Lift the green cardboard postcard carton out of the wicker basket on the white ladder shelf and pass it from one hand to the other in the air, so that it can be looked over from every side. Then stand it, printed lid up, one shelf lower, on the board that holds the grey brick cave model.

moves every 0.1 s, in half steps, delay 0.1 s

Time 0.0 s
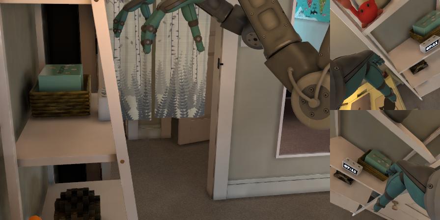C517 R478534567500600500401500484096t515488623i521606624m504606625r487607622e579529568 L507530457501600499599500516096t515512623i521394624m504394625r487393622e573544411

hold
Lt500501499i500498499
Lt500508497i500491496m500495498r500498499
Lt499515492i500485492m500486492r500491495
Lt501520487i500480486m500484489r500485490
Lt501517486i500482485m500485488r500483488
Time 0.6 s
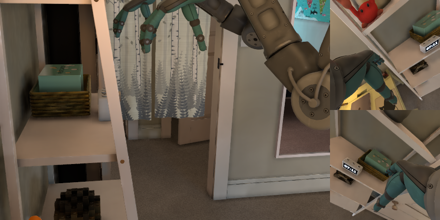C517 R478534567500600500401500484096t515488623i521606624m504606625r487607622e579529568 L507530457501600499599500516096t515520620i521388622m504388623r487390620e573544411

Lt500510491i500489489
Lm500492494r500492494
Lt499501498r500495495
hold
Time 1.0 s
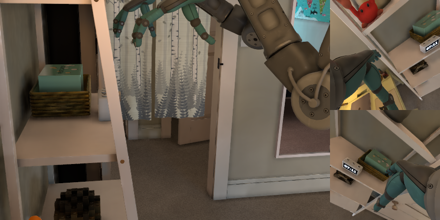C517 R478534567500600500401500484096t515488623i521606624m504606625r487607622e579529568 L507530457501600499599500516096t515536607i521371607m504372610r487373608e573544411

Rt500499499i500502499 Lr500498498
Rt500492497i500509496m500505498r500503499
Rt498485492i500514492m500514492r500510495
Rt499481488i500524485m500516489r500514491
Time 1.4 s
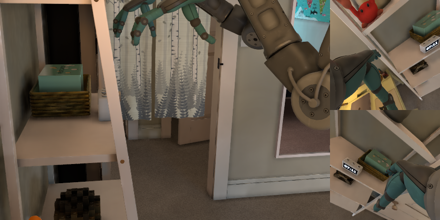C517 R478534567500600500401500484096t515486622i521607624m504607625r487607621e579529568 L507530457501600499599500516096t515536606i521370607m504369608r487369604e573544411

Rt500484487i500518486m500515488r500519485
Rt500491492i500513489m500512490
Rt501496495i500504493r500509493
Rr500504497
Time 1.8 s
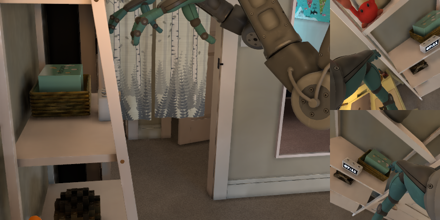C517 R478534567500600500401500484096t514465609i521628610m504627611r487627607e579529568 L507530457501600499599500516096t515536606i521370607m504369608r487369604e573544411

Rt501499498
R507504502
R518510505496500499500
R534522509491500498500
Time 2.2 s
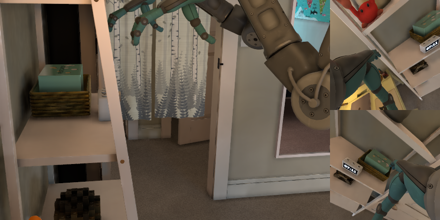C517 R478534567500600500401500484096t515464606i521630607m504630608r487631604e579529568 L507530457501600499599500516096t515536606i521370607m504369608r487369604e573544411

R550532515488500495500
R564540519486500496500
R571542521486500494500
R575544520484500494500
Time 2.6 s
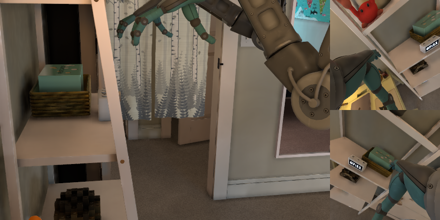C517 R487539569502600493401501484096t515464606i521630607m504630608r487631604e588531563 L507530457501600499599499516096t515536606i521370607m504369608r487369604e573544411

R573544521484500494500
R570544519486500494500
R568542518486500494500
R557536517488500495500
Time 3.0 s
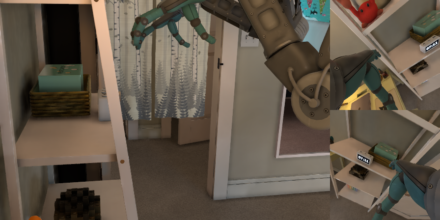C517 R502548573506598482401503483096t515464606i521630607m504630608r487631604e600530555 L507530457501600499599499516096t515536606i521370607m504369608r487369604e573544411

R541526513491500496500
R523514506
hold
hold
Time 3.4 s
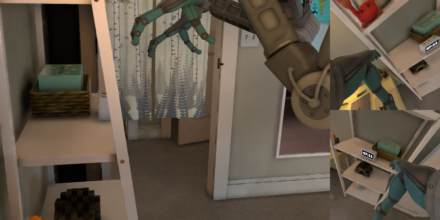C517 R511554575508597475402504483096t515464606i521630607m504630608r487631604e605529551 L507530457501600499599499516096t515536606i521370607m504369608r487369604e573544411

hold
hold
hold
B500496500
B500485500
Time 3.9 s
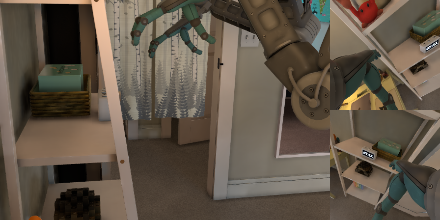C517 R511554575508597475402504483096t515464606i521630607m504630608r487631604e606529550 L507530457501600499599500516096t515536606i521370607m504369608r487369604e573544411

B500470500
R500498506 B501455499
B501445499
B501438499
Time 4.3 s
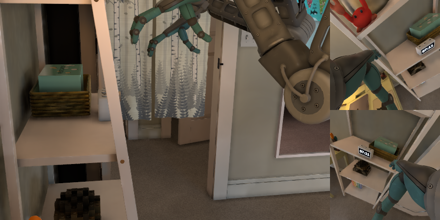C517 R510554585508597476402504483096t515464606i521630607m504630608r487631604e604529561 L505530467501600499599499516096t515536606i521370607m504369608r487369604e572544422

B501437500
B501440499
B500447499
B500458499
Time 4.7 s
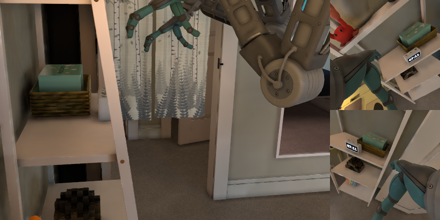C517 R505554611508597476402504483096t515464606i521630607m504630608r487631604e600529585 L501530492501600499599500516096t515536606i521370607m504369608r487369604e567544446

B501471500
B501487500
hold
hold
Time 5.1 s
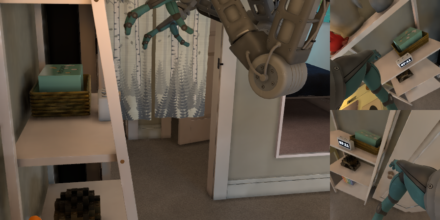C517 R503554624508597475401504483096t515464606i521630607m504630608r487631604e597529599 L498530506501600499599500516096t515536606i521370607m504369608r487369604e564544460

hold
hold
hold
hold
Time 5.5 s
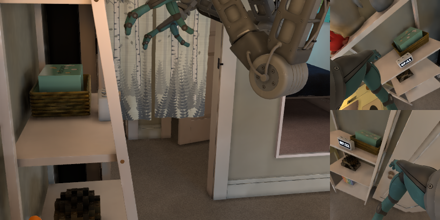C517 R503554623508597475401504483096t515464606i521630607m504630608r487631604e597529598 L499530505501600499599500516096t515536606i521370607m504369608r487369604e565544459

R500510500e500510500 L500510500e500510500
R500526500e500526500 L500526500e500526500
R500540500e500540500 L500540500e500540500
R500544500e500544500 L500544500e500544500
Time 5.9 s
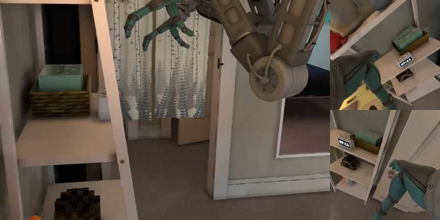C517 R503556623508597475401504483096t515464606i521630607m504630608r487631604e597531598 L499532505501600499599500516096t515536606i521370607m504369608r487369604e565546459

R500538500e500540500 L500538500e498540501
R500524500e500526500 L500524500e498526501
Le499510502
hold
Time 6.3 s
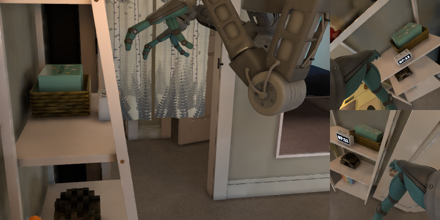C517 R504564623508597475401504483096t515464606i521630607m504630608r487631604e597539598 L499540505501600499599499516096t515536606i521370607m504369608r487369604e565554459

hold
L498502501
L488504510505500503500e487500491
L473506520508500506500e472498481
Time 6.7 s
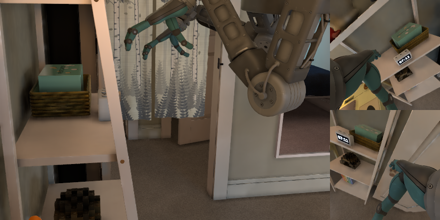C517 R503564623508597475401504483096t515464606i521630607m504630608r487631604e597539598 L498540505501600499599500516096t515536606i521370607m504369608r487369604e565554459

L450512535515502508500e451494468
L432516551520504511500e436488460
L419520559525504514500e428484454
L414522562527502515500e431480457
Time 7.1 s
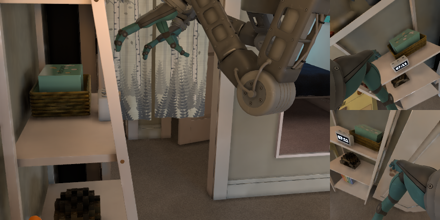C517 R503564623508597475401504483096t515464606i521630607m504630608r487631604e597539598 L489542512496600508599503515096t515536606i521370607m504369608r487369604e556553454

L413524565527502515500e447482476
L413524567527502515500e454480484
L413524567528504517500e458482493
L413522565528504517500e454476491
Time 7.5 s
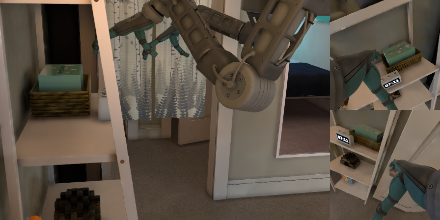C517 R503564623508597475401504483096t515464606i521630607m504630608r487631604e597539598 L471547525486596526598510515096t515536606i521370607m504369608r487369604e544549448

L413524567528502517500e448472494
L413524567527502515500e437460491
L415524558525504514500e430452489
L417520545522504510500e426444490
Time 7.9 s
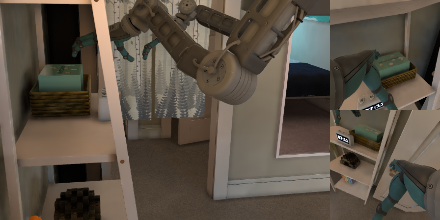C517 R503564623508597476401504483096t515464606i521630607m504630608r487631604e597539598 L453552539477588542597518516096t515536606i521370607m504369608r487369604e533543447

L420518525516502504500e431442493
L422516510e436440496
L427514498505500496500e443440496
L434512494503500495500e449440498
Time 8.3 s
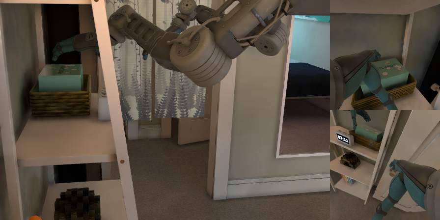C517 R503564623508597475401504483096t515464606i521630607m504630608r487631604e597539598 L436556545474582552597520517096t515536606i521370607m504369608r487369604e519531446

L450510492e463452500
L465506495499502498500e478468502
L482504497e490486501
L494500500500500500500e496496501
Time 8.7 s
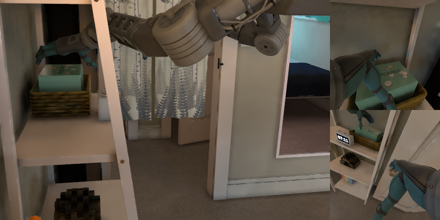C517 R503564623508597475401504483096t515464606i521630607m504630608r487631604e597539598 L425558543476582553597517517096t515536606i521370607m504369608r487369604e511521446

L500500500
hold
hold
hold
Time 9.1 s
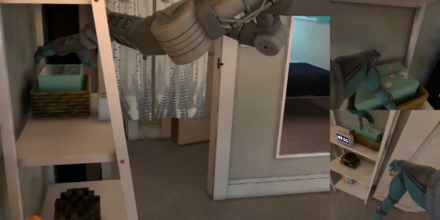C517 R503564623508597475401504483096t515464606i521630607m504630608r487631604e597539598 L424558543476582553597517517096t515536606i521370607m504369608r487369604e510521446

L495508497500500494500t500499501i500501501m500501501r500504503
L488516495500500487500t500496503i500503502m500502501e489482505
L483522492501498483500t500499501i500501501r500503503e481468506
L483526492503498480500t500497503i500502502m500502501e479464506
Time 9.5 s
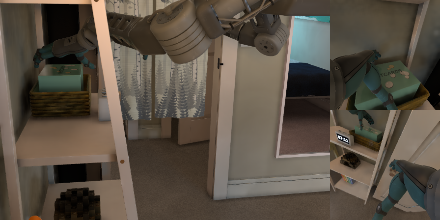C517 R503564623508597475401504483096t515464606i521630607m504630608r487631604e597539598 L423559543480582553598513517096t515535607i521371608m504370609r487372607e509520447

L490524495501500483500t500501499i500501500m500501500e483472507
L495518497502500487500t500497502i500503502m500502501e489480505
Lt501500500i500501501m500499500
Lt500497503i500502502m500501501
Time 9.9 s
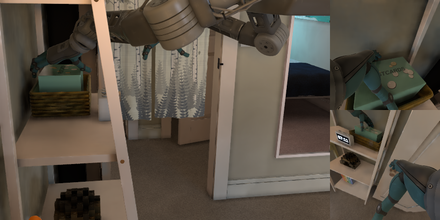C517 R503564623508597475401504483096t515464606i521630607m504630608r487631604e597539598 L421564541489583554598501518096t515534608i521374609m504372610r487373608e506514448

Lt500494504i500504502m500502501
Li500504502r500505504
Lt500494504i500504503m500503502r500506504
Lt500495503m500502501
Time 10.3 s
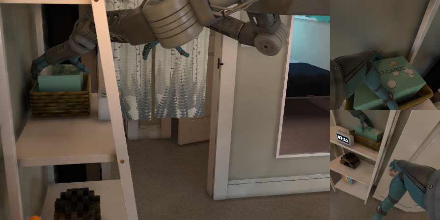C517 R503564623508597475401504483096t515464606i521630607m504630608r487631604e597539598 L421564541490583554598500519096t515529612i521378612m504374611r487374609e506513448

Lt500495503i500502501m500502501r500502502
Lt500495503i500502501m500502501r500502502
Lr500501500
Li500501501r500502501
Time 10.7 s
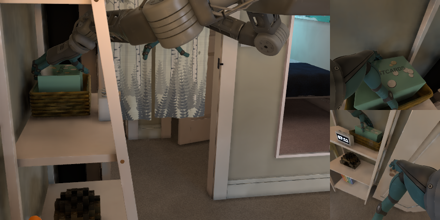C517 R503564623508597475401504483096t515464606i521630607m504630608r487631604e597539598 L421564541489583554598500519096t516526614i521381614m504376612r487378612e506513448

Lt499497502i500501501m500501501
Lt499497502i500501501r500501500
Lt499496502i500502501m500501501r500501501
Lt499496502i500502501m500502502
Lt499496502i500503502m500503502
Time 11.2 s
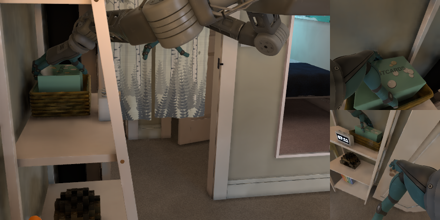C517 R503564623508597475401504483096t515464606i521630607m504630608r487631604e597539598 L421564541489583554598500519096t516522617i521383616m504378614r488379612e506513448

Lt499496502i500503502m500503502r500502501
L502504499t499496502i500504502m500502502
Lt499496502i500504502m500502502
L502504499499500498500t499496501
Lt499495501i500504502m500502501
